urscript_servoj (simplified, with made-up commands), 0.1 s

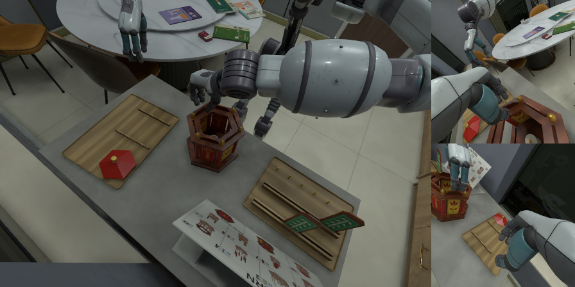R joints 121 87 -106 128 75 -51 21, 565 -360 252, 0 0 -100, 91 41 0, 38, tips 22 29 153, 34 87 155, 9 88 155. L joints 115 37 -105 107 120 -45 -48, 594 -43 221, -2 -8 -100, 20 98 -8, 22, tips 21 -36 153, 34 -79 154, 10 -79 154. Torso joints 499. Base. Camera 970 216 704, -48 -24 -85, -57 81 9
right: servoj([2.1156, 1.5199, -1.8428, 2.2309, 1.3077, -0.8851, 0.3718])
right: rq_move(174)
right: set_thumb([0.022, 0.029, 0.153])
right: set_index([0.034, 0.087, 0.155])
right: set_middle([0.009, 0.088, 0.155])
left: servoj([2.0061, 0.6478, -1.8269, 1.8605, 2.1027, -0.7853, -0.8336])
left: rq_move(207)
left: set_thumb([0.021, -0.036, 0.153])
left: set_index([0.034, -0.079, 0.154])
left: set_middle([0.010, -0.079, 0.154])
set_torso([0.499])
set_base([0.000, 0.000, 0.0000])

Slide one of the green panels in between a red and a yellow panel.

right: servoj([2.1201, 1.5201, -1.8385, 2.2345, 1.3082, -0.8908, 0.3745])
right: set_index([0.033, 0.086, 0.154])
left: servoj([2.0540, 0.7378, -1.8573, 1.9000, 2.0953, -0.7594, -0.7812])
left: rq_move(206)
left: set_index([0.034, -0.080, 0.154])
left: set_middle([0.009, -0.079, 0.154])
set_torso([0.497])
set_base([0.000, 0.000, -0.0002])
